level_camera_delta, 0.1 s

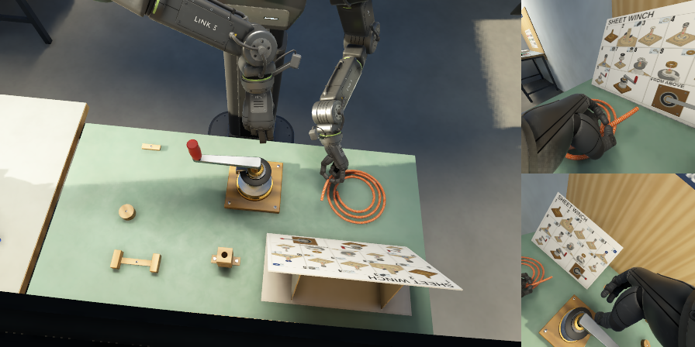R 43 694 427, 11 98 14, -1 15 -99, 23, tips 13 22 105, 20 57 106, 6 57 105, -8 34 55, -18 33 50. L 236 961 416, -34 82 -47, -81 -1 58, 0, tips 15 -38 90, 15 -53 91, 6 -37 56, -9 -35 49, -18 -34 45. Camera 1819, 4 91 41, 100 -4 0

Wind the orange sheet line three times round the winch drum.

R521524477512504481500t500501500i500500500m500500500r500500500l500500500 L494478491490521509501t501498499i500501499m500500500r500500500l500500500
